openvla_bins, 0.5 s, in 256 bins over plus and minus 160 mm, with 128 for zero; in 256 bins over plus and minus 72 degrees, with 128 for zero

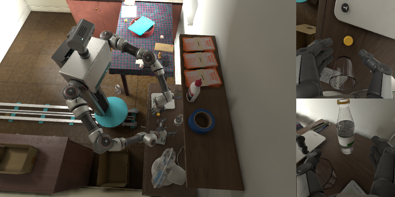R 182 227 1269, 73 -34 59, 61 71 -34, 114, tips 0 -67 145, 23 65 147, 0 65 147, -23 65 147. L 90 121 1375, -2 44 90, 97 -21 12, 60, tips 0 40 145, 23 -38 146, 0 -38 146, -23 -38 146. Base. Camera 1370, 1 -44 -90

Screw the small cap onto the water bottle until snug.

147 120 144 129 127 128 181 128 138 128 128 117 128 128 117 128 128 117 128 132 133 144 128 128 128 106 128 126 128 128 130 128 128 130 128 128 130 128 128 128 128
